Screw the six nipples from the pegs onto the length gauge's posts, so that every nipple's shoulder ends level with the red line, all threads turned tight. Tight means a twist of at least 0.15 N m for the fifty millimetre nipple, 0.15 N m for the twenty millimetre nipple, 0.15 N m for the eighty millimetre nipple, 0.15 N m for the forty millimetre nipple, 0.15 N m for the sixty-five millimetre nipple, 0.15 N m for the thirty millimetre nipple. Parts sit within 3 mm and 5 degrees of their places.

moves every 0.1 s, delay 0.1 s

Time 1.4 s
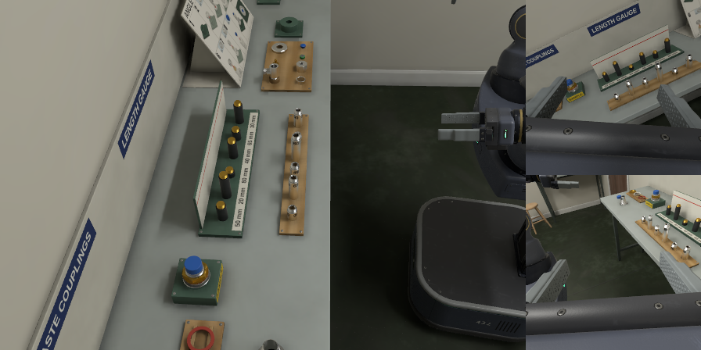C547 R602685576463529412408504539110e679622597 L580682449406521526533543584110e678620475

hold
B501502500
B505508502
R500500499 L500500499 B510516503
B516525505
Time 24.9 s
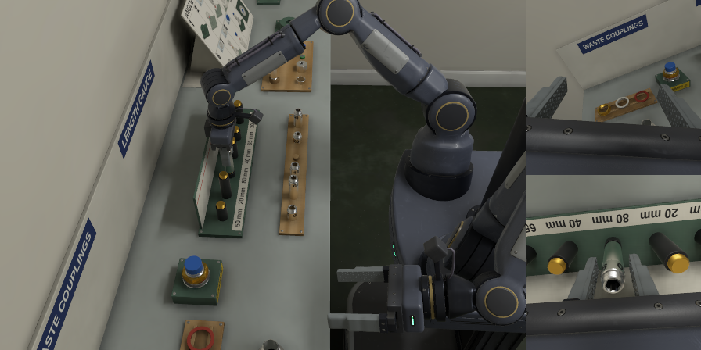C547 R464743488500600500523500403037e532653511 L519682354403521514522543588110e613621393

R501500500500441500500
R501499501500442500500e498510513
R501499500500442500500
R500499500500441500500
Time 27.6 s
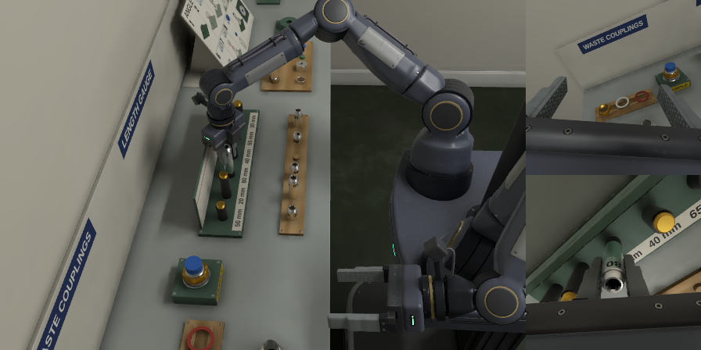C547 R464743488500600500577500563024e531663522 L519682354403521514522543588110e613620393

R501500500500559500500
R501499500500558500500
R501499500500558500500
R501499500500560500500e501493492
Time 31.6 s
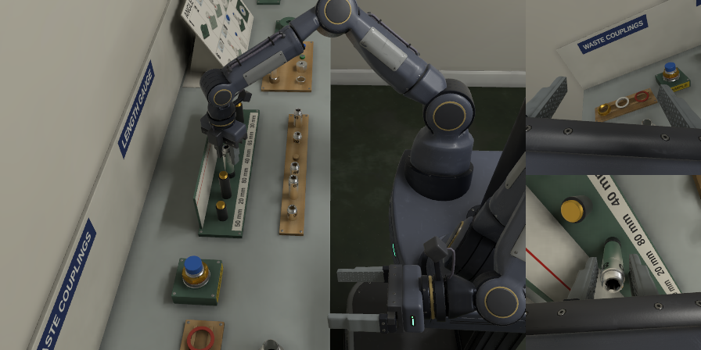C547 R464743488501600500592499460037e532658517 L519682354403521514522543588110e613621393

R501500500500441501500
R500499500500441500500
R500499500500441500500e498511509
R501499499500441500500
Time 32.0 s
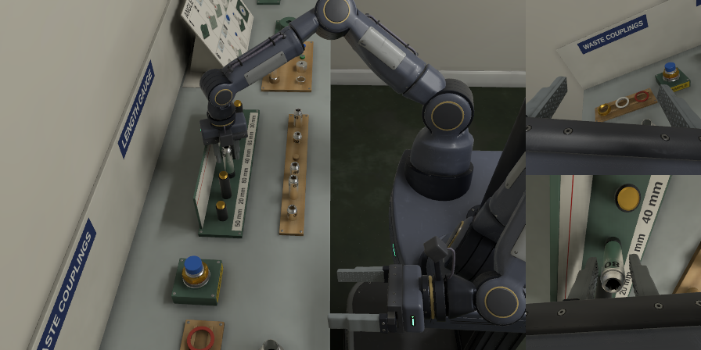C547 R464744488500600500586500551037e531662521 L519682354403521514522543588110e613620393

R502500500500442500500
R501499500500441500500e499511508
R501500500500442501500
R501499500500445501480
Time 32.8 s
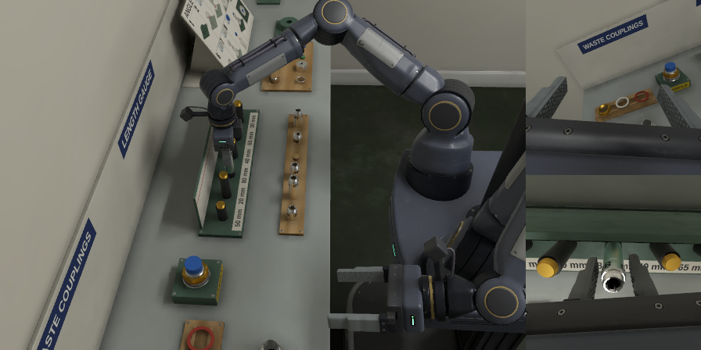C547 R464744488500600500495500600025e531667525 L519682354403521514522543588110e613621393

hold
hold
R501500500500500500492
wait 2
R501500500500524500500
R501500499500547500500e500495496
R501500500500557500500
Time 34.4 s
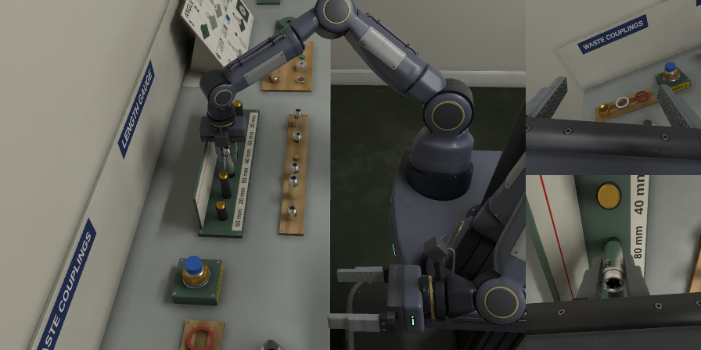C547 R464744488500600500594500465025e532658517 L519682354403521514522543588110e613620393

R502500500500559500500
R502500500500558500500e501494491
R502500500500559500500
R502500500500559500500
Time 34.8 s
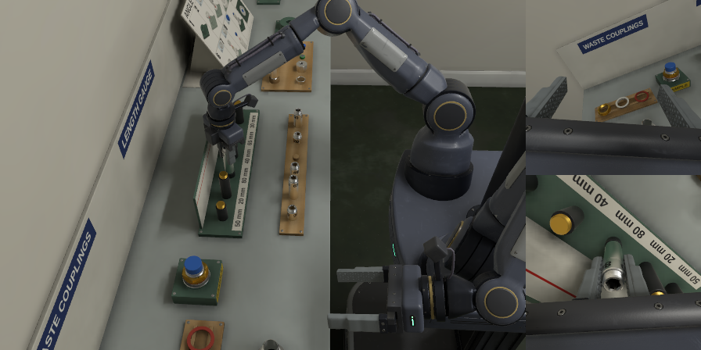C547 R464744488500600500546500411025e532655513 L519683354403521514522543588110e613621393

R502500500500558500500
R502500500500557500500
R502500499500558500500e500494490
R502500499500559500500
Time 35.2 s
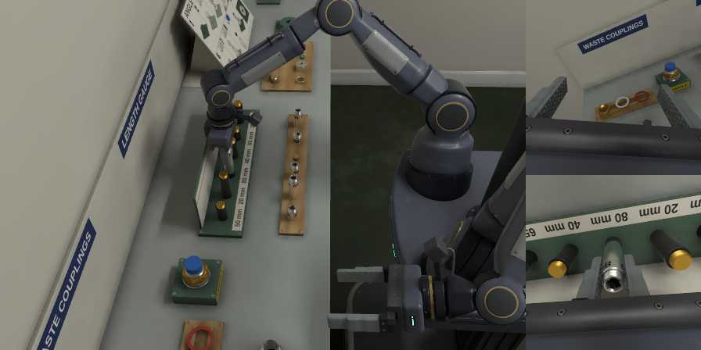C547 R464744488500600500464500407025e532652508 L519682354403521514522543588110e613621393

R502500499500558500500
R502500499500558500500
R502500499500559500500
R502500499500558500500
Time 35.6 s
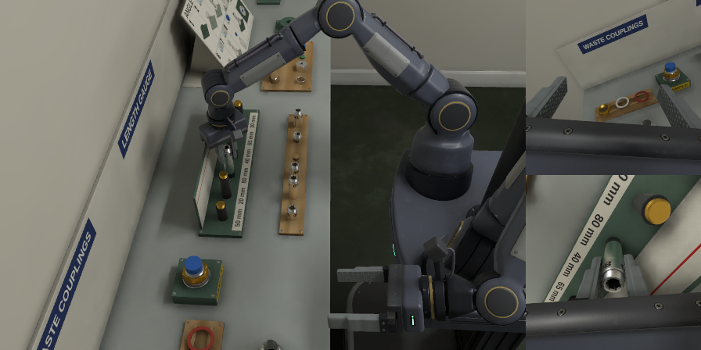C547 R464744488500600500407500464025e532649503 L519682354403521514522543588110e613620393

R502500499500558500500
R501500499500558500500e500497487
R501500499500556500513
R501500499500537500500
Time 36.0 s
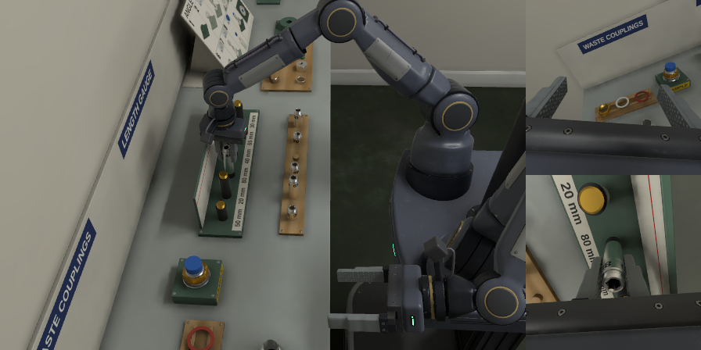C547 R464744488500600500415500552025e532648497 L519682354403521514522543588110e613620393

R501499499500514500500
R501499499500482500500
R501499500500456500500
R501500501500444500500
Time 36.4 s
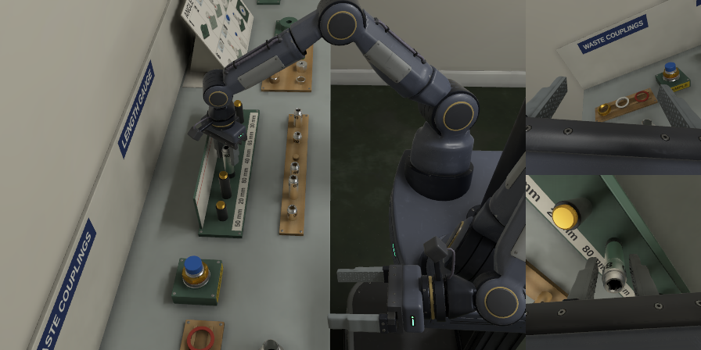C547 R464744488500600500412500548038e532648498 L519682354403521514522543588110e613620393

R501499501500441500500
R501499500500442500500
R501499500500442500500e499507517
R501500500500442500500
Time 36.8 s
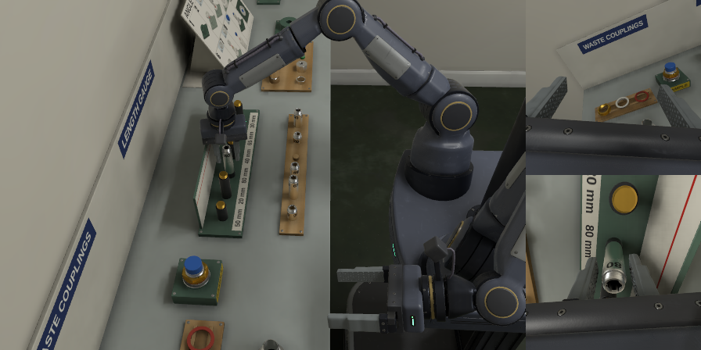C547 R464744488500600500406500467038e532650504 L519682354403521514522543588110e613620393

R501500501500442500500
R501499499500442500500
R501499500500440500500
R501499500500441500500
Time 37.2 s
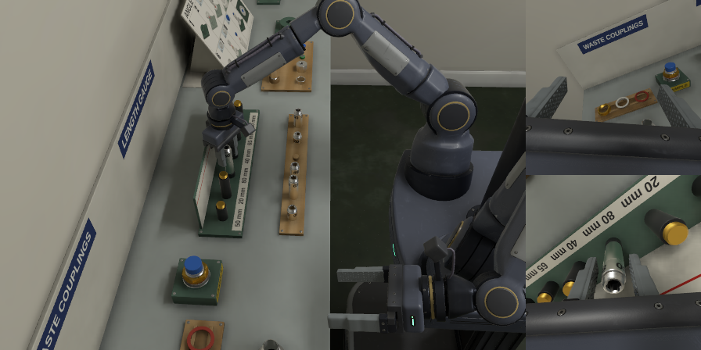C547 R464744488500600500462500408038e532652509 L519682354403521514522543588110e613620393

R501500500500442500500
R501500500500443500500e498510514
R501499500500442500500
R500499500500442500500
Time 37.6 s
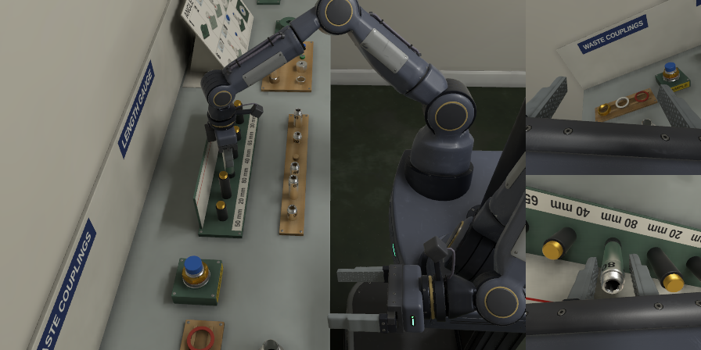C547 R464744488500600500542500409038e532656515 L519682354403521514522543588110e613620393

R501499500500441500500
R501500500500442500500
R501499500500442500500
R501499500500442500500e498511510
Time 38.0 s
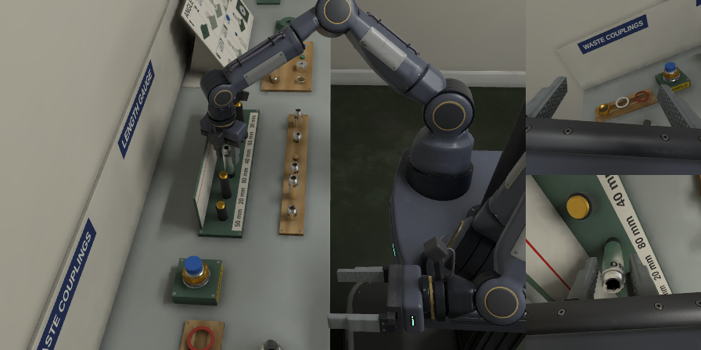C547 R464744488500600500595500470038e532659518 L519682354403521514522543588110e613620393

R500499500500440500500
R501500500500441500500
R501499499500443500500
R501499500500442500500
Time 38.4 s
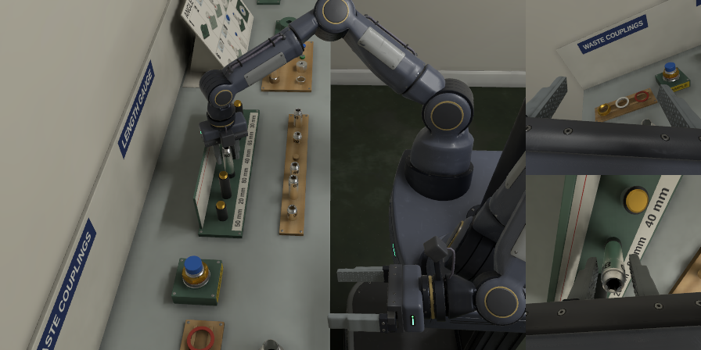C547 R464744488500600500585500552038e531663522 L519682354403521514522543588110e613620393

R501499500500442500500e499511509
R501500500500442501500
R501500500500445500480
R501499500500463500500
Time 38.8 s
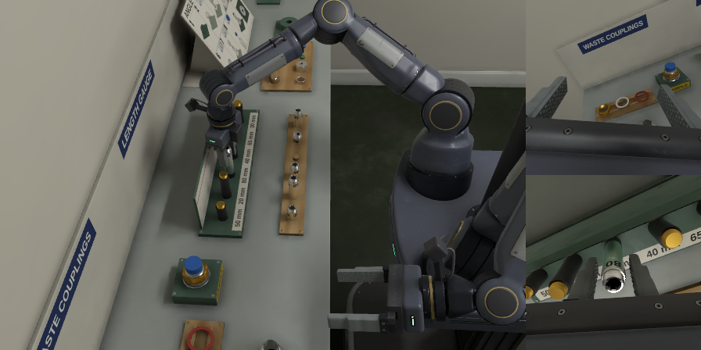C547 R464744488500600500511500599038e531667525 L519682354403521514522543588110e613620393

R500499500500482500500
R501499500
hold
hold
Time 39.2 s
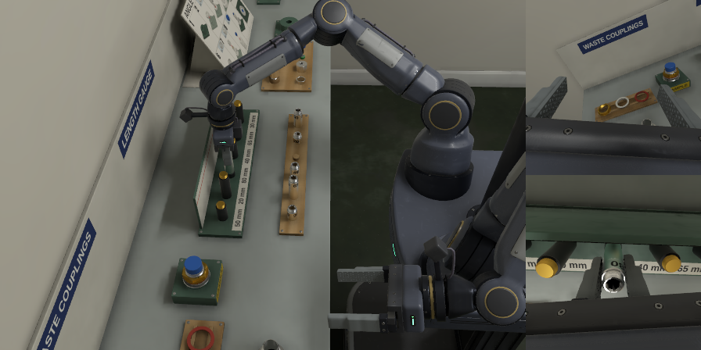C547 R464744488500600500495500600025e531668525 L519682354403521514522543588110e613620393

R501499499500500500492
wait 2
R501499499500522500490
R501499499500543500500e500496496
R501499499500553500500
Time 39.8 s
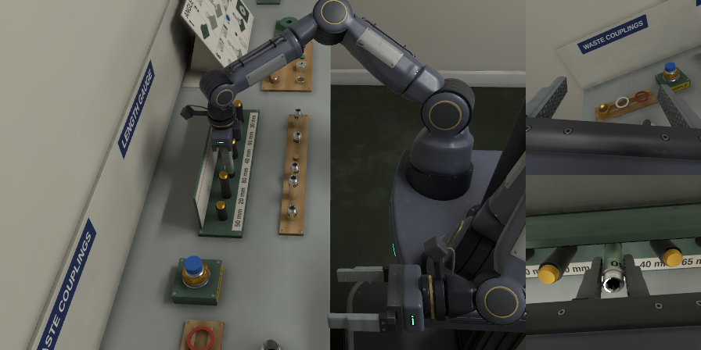C547 R464744488500600500534500594024e531666525 L519682354403521514522543588110e613620393

R501499500500553500500
R501499500500553500500
R501499500500554500500
R501499500500553500500
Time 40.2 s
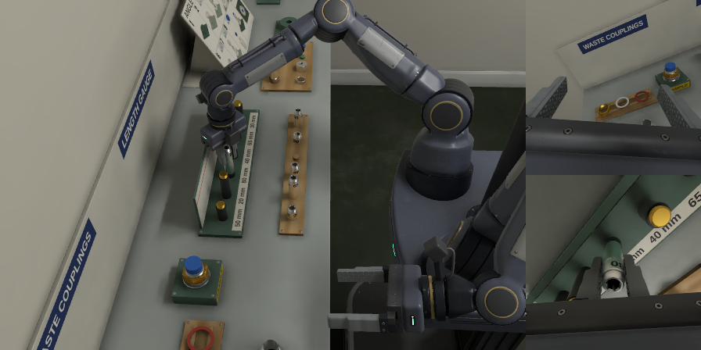C547 R464744488500600500590500544024e531663521 L519682354403521514522543588110e613620393

R501499500500554500500e501494494
R501500500500554500500
R501500500500554500500
R501500500500554500500
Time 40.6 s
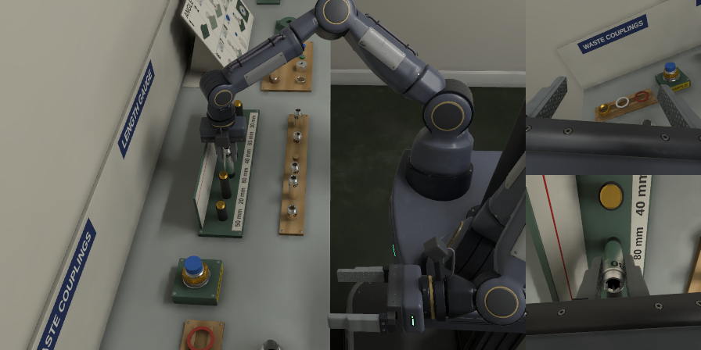C547 R464744488500600500595500469024e531660518 L519682354403521514522543588110e613621393

R501500500500554500500
R501500500500553500500
R501500500500554500500e500494492
R501500500500555500500
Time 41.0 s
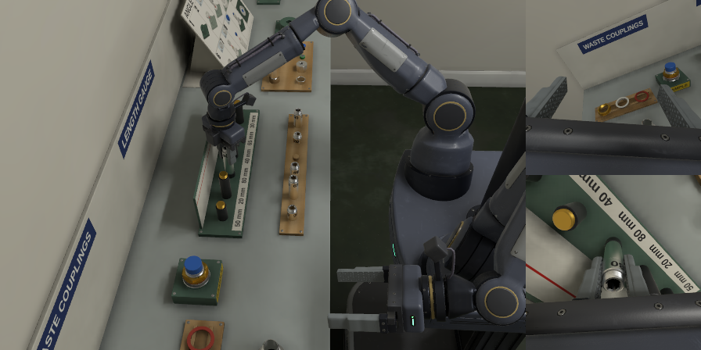C547 R464744488500600500547500412024e532656514 L519682354403521514522543588110e613621393

R502499500500553500500
R502499500500548500500
R502499500500541500500
R502499500500534500500
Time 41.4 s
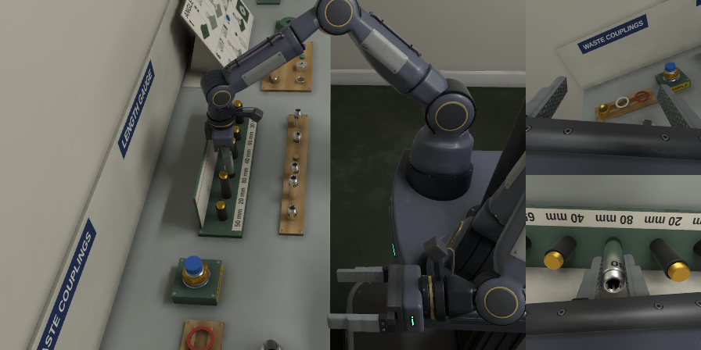C547 R464744488500600500484500401024e532653511 L519683354403521514522543588110e613620393

R502499499500527500500
R502499499500515500500e499501499
R502499499500507500500
hold
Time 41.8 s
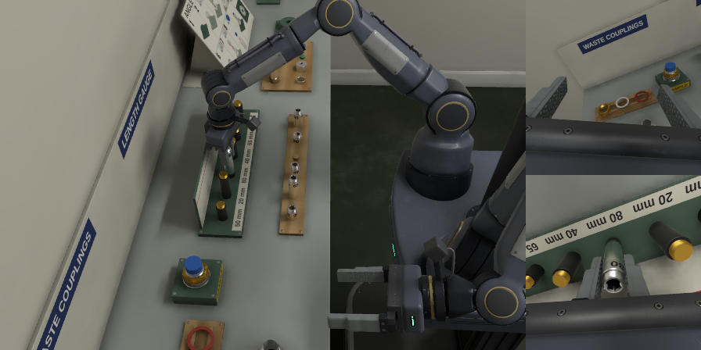C547 R464744488500600500466500406025e532653510 L519682354403521514522543588110e613621393

hold
R501499500500500500513
hold
hold
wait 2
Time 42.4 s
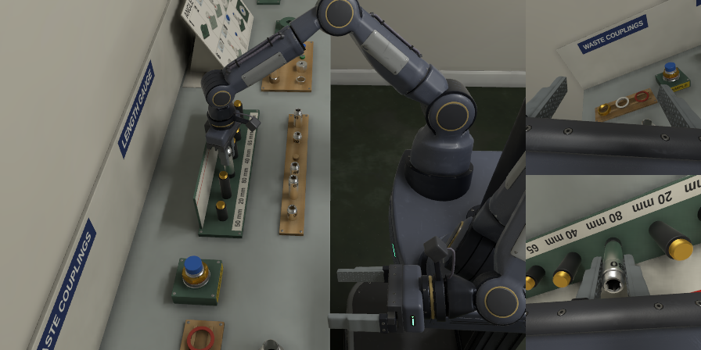C547 R464744488500600500466500406037e532653510 L519682354403521514522543588110e613621393

hold
R501498500500499500500
R501493500500493500500
R501485500500485500500
R501473500500472500500
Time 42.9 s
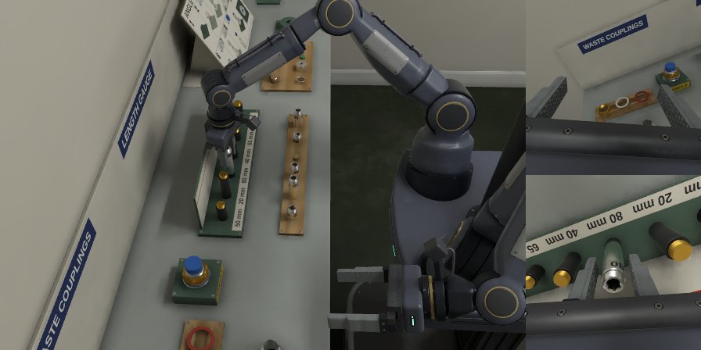C547 R464742488500600500472500404037e533652510 L519682354403521514522543588110e613621393

R501465499500462500500
R506464497500454500500
R513470495500449500500
R522480491500446500500
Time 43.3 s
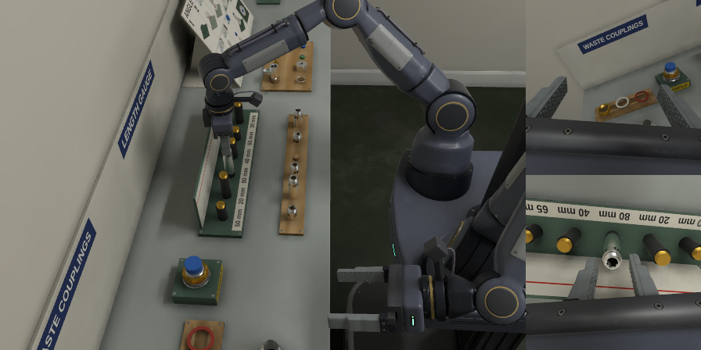C547 R466728487500600500537500407037e537648513 L519682354403521514522543588110e613621393

R530493487500447500500e515491514
R535501485500447500500e515492515
R537504484500446500500e515493514
R539507483500446500500
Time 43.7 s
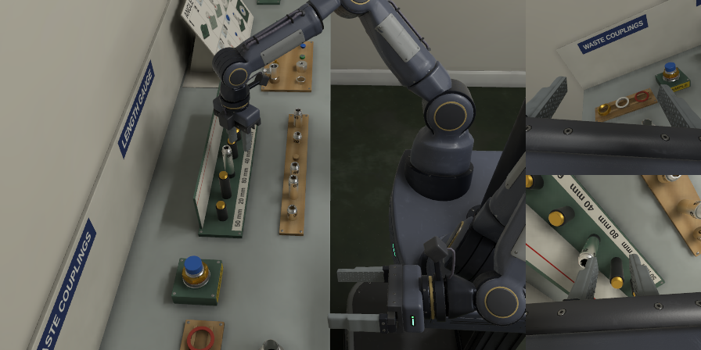C547 R478727482500600500587500450037e544644518 L519682354403521514522543588110e613620393

R539509483500446500500
R539511483500447500500
R538512483500448500500
R537512484500450499500
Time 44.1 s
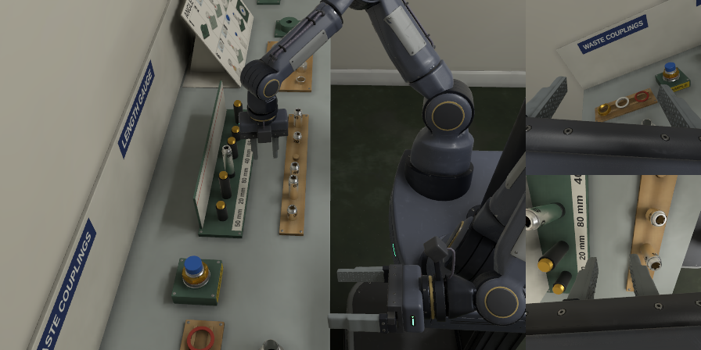C547 R493731474499600500597500526037e549643522 L519682354403521514522543588110e613621393

R533511486500455499500e502504509
R526509490500465500500e500505507
R517506493500478500500
R509502496500489500500
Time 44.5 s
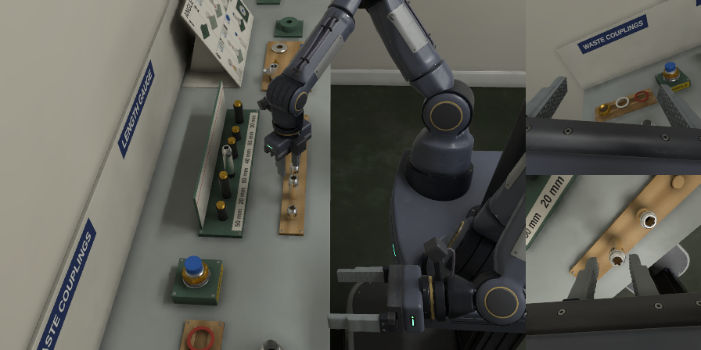C547 R506736469500600500565500576037e549644524 L519682354403521514522543588110e613621393

hold
hold
hold
hold
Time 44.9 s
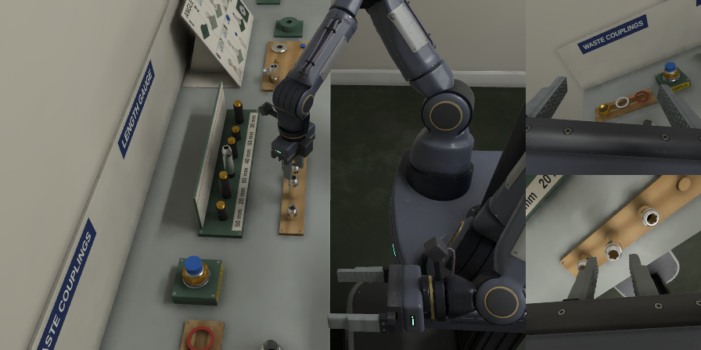C547 R506736468500600500562500578037e549644524 L519682354403521514522543588110e613621393

R501504500
R501511500
R501519500
R501524500
R501526500
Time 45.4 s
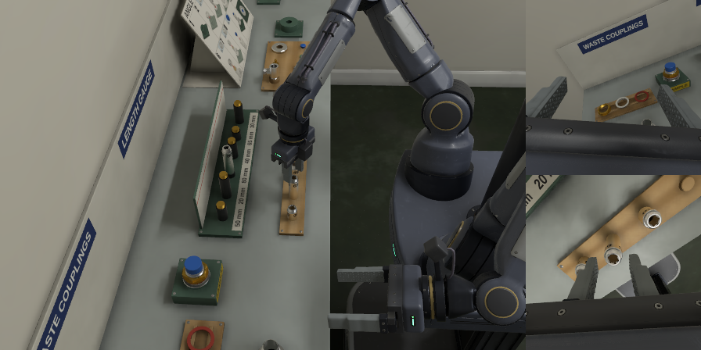C547 R506742468500600500562500578037e546647524 L519682354403521514522543588110e613621393

R501525500
R501519500
R501513500
hold
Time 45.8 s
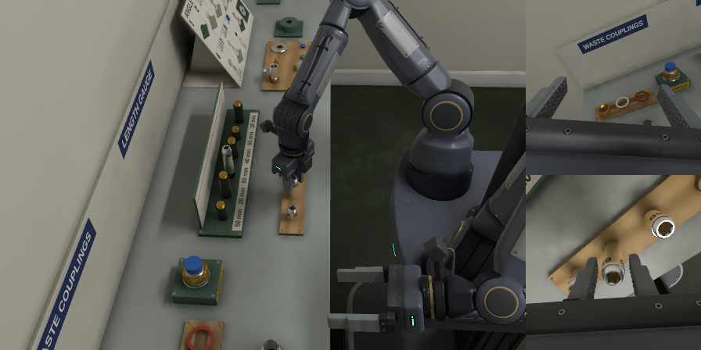C547 R506752468500600500562500578037e542650524 L519682354403521514522543588110e613621393

R501501500
hold
R501500500500500500476
hold
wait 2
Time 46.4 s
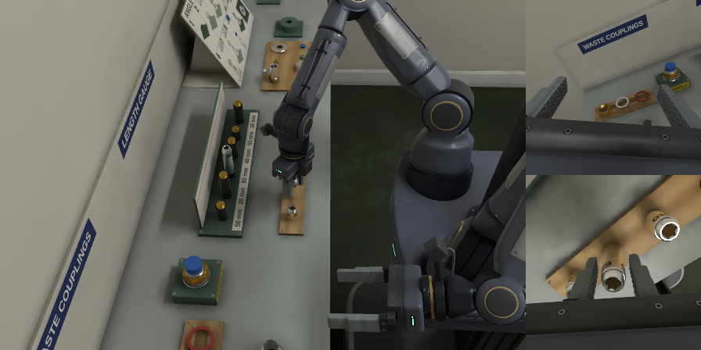C547 R506752468500600500562500578037e541651524 L519682354403521514522543588110e613621393

hold
hold
hold
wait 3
R500492500
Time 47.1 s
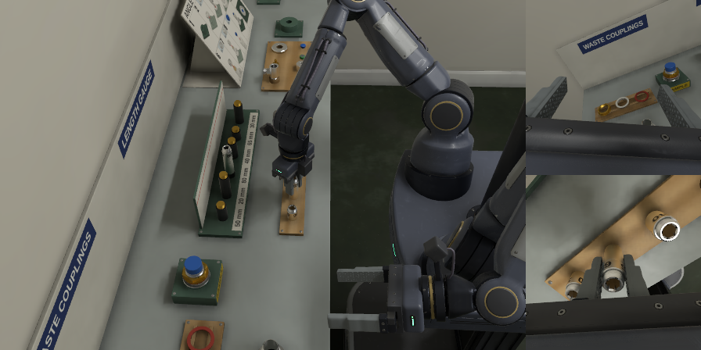C547 R506752468500600500562500578024e541651524 L519682354403521514522543588110e613621393

R500482500500499500500
R501469500500498500500
R500459502500497500500
R492455512500495500500e522487510
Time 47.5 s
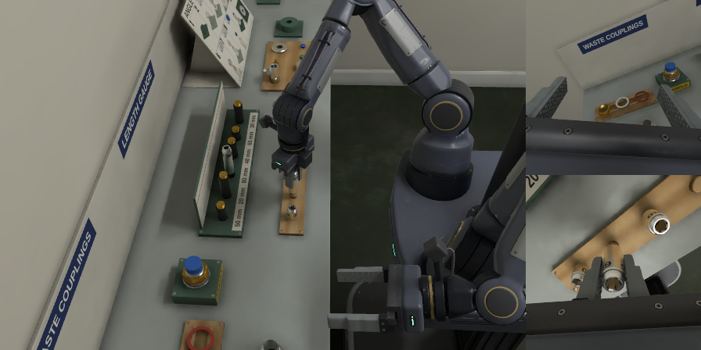C547 R506741469500600500560500580024e547645524 L519682354403521514522543588110e613621393

R483459523500493500500
R474474536500491500500
R469489543500490500500
R466498547500490500500
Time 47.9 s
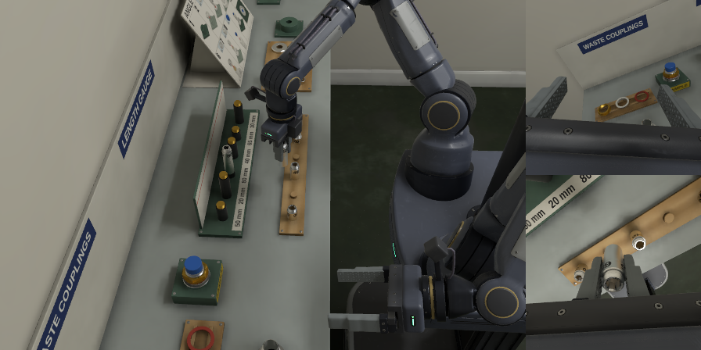C547 R497730482500600500551500586024e553645530 L519682354403521514522543588110e613621393

R465500547500490500500
R466500547500490500500
R466501547500490501500
R467500546500490501500
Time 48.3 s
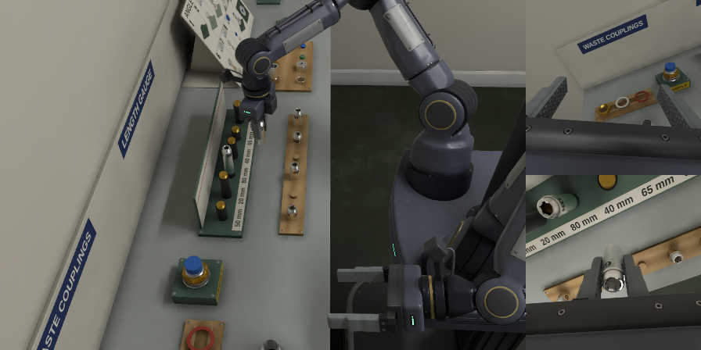C547 R483730502501600499538501593024e551652535 L519682354403521514522543588110e613621393

R467500545501490501500
R470500542501491500500
R474500536501492500500e486521504
R481499526500494501500
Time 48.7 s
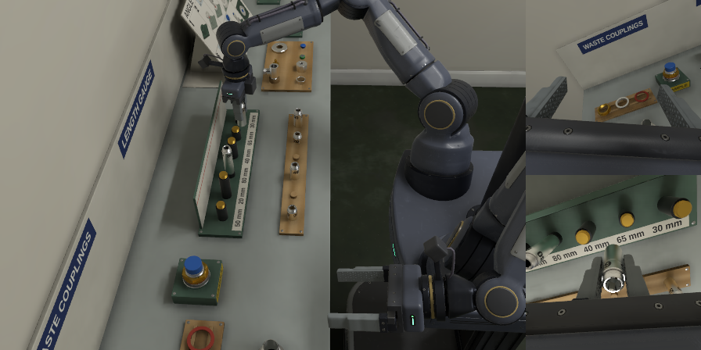C547 R470730520501600500525500597024e545660538 L519682354403521514522543588110e613620393

R488499516500496501500
R494498507
hold
R501499499
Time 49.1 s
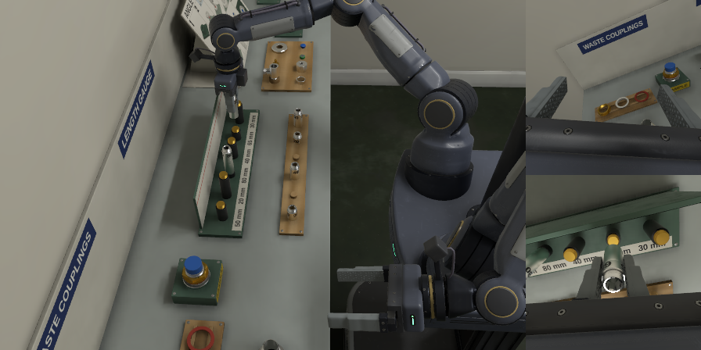C547 R467730524500600500522500598024e543663538 L519682354403521514522543588110e613620393

hold
R501500500
R501504499
R501511499
R501518499
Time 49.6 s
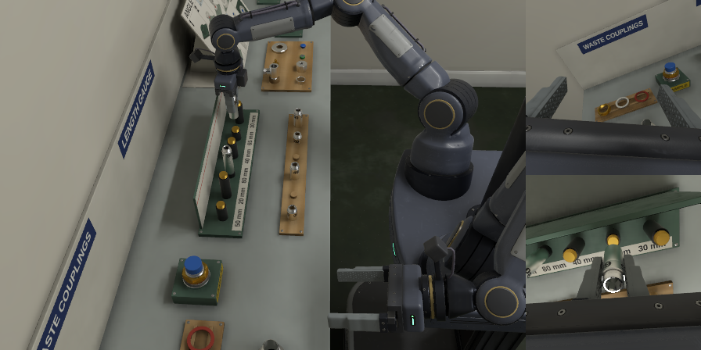C547 R467733524500600500522500598024e543664538 L519682354403521514522543588110e613620393

R501522499
R501519500
R502513500
R501508500
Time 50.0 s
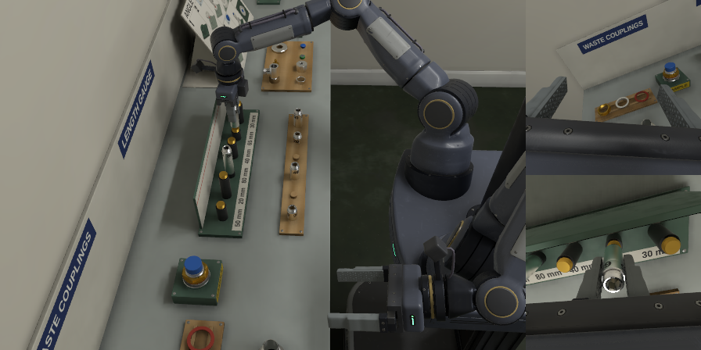C547 R467741524500600500522500598024e542667539 L519682354403521514522543588110e613620393

R501505499
R501503500
hold
hold
R501499500
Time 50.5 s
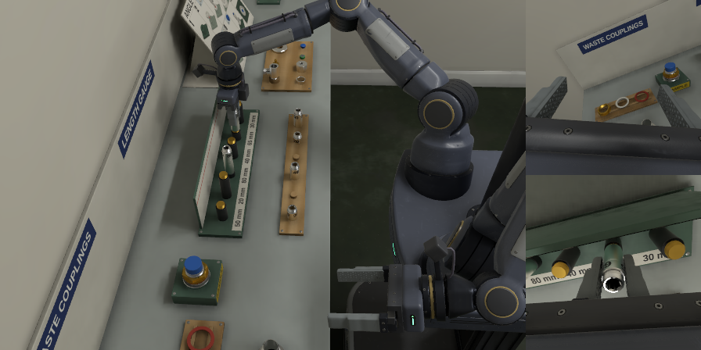C547 R467742524500600500522500598024e542667539 L519682354403521514522543588110e613620393

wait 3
R501500499500523500500
R501500499500546500500
R501501499500558500500
R501501499500558500500
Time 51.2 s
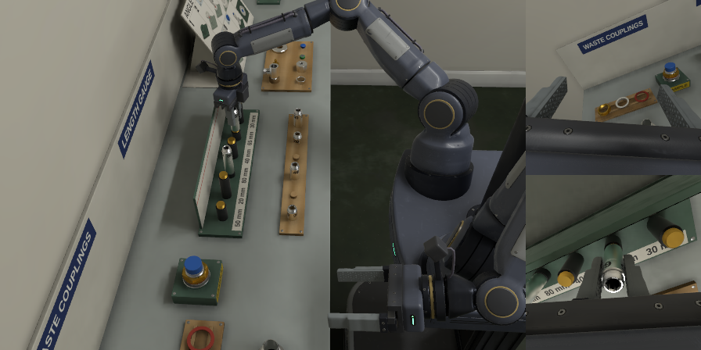C547 R467742524500600500559500580024e542665537 L519682354403521514522543588110e613620393

R501501500500559500500e499494494
R501501500500558500500
R502501500500558500500
R502501500501559500500
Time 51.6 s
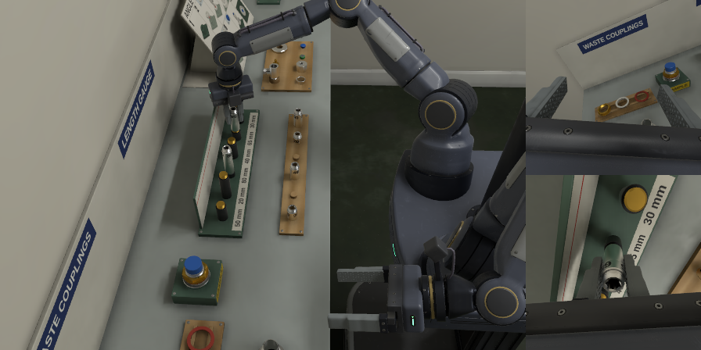C547 R467742524500600500600500499024e541661534 L519682354403521514522543588110e613620393

R502501500500558500500e498494494
R502501500500559500500
R502501500500559500500
R502501500500559500500
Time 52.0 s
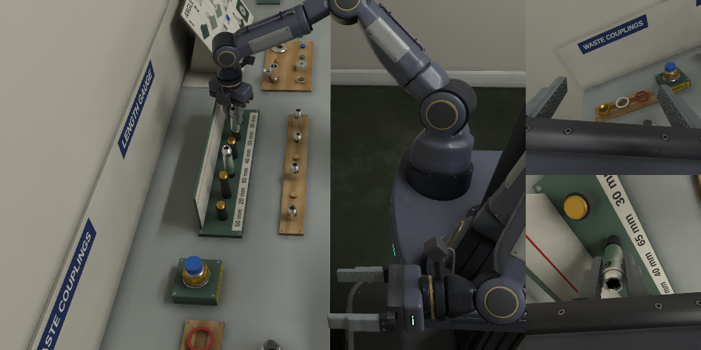C547 R467743524500600500574500433024e541658531 L519682354403521514522543588110e613620393

R502501500500559499500
R503501499500559499500
R503501499500559500500e498495492
R503501499500559499500
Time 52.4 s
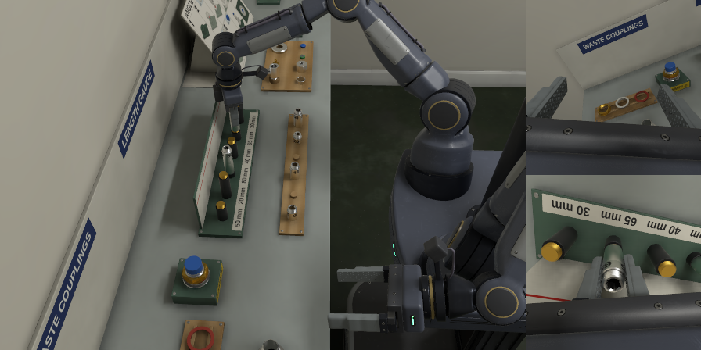C547 R467743524500600500501500400024e540655527 L519682354403521514522543588110e613620393

R503501499500560500500
R503501499500558500500
R503501499500558500500
R503501498499559500500
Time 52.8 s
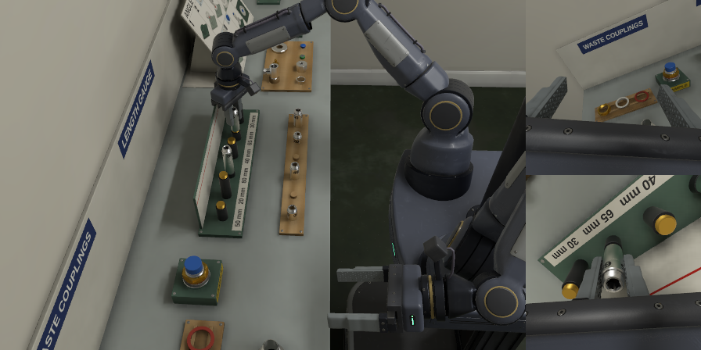C547 R467743524500600500425500434024e539653522 L519682354403521514522543588110e613620393

R502501498499558500500
R502501498500559500500e497496491
R502501498500558500500
R502501498499559500500
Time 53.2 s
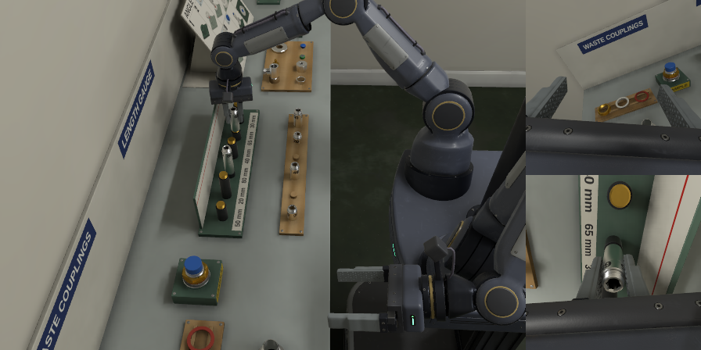C547 R467743524500600500401500510024e538651518 L519682354403521514522543588110e613620393

R502501498500559500500
R502501498500554500513
R501501498500537500500
R501501498500513500500
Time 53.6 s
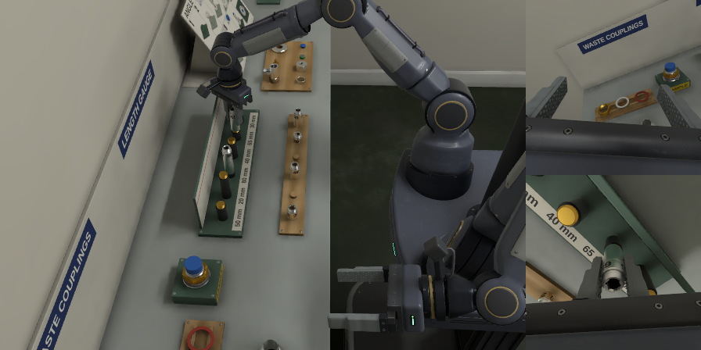C547 R467743524500600500438500578024e536649513 L519682354403521514522543588110e613620393

R501501499500481500500
R501501499500456500500
R501500500500444500500
R501498499500442500500e504505516
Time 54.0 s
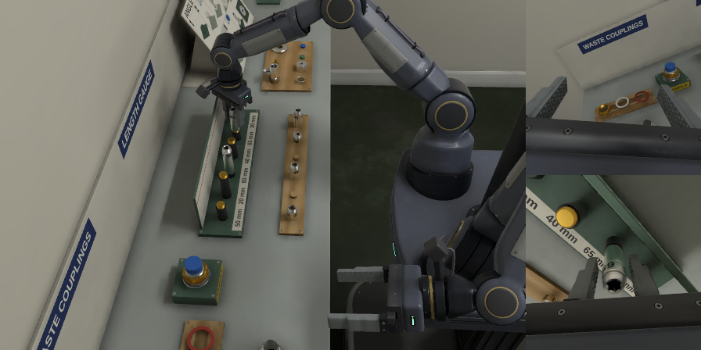C547 R467743524500600500415500553037e537650516 L519682354403521514522543588110e613620393

R501498499500442500500
R501499500500441500500
R501499500499441500500
R501499500499441500500
